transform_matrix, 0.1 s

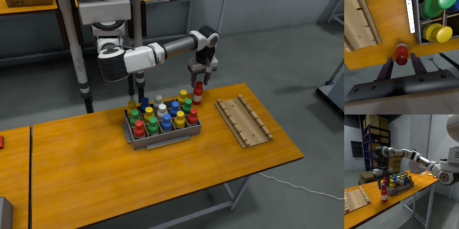R 520 320 116, 0 1 -100, -1 -100 -1, 48. Base. Camera 1255 -124 824, -62 28 -73, 34 94 6
matrix: 1.000 -0.009 0.004 0.520 -0.009 -1.000 0.005 0.320 0.004 -0.005 -1.000 0.116; gripper: 0.048
base: 0.000 0.000 0.000

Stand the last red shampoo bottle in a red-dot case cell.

matrix: 1.000 -0.009 0.004 0.520 -0.009 -1.000 0.007 0.320 0.004 -0.007 -1.000 0.107
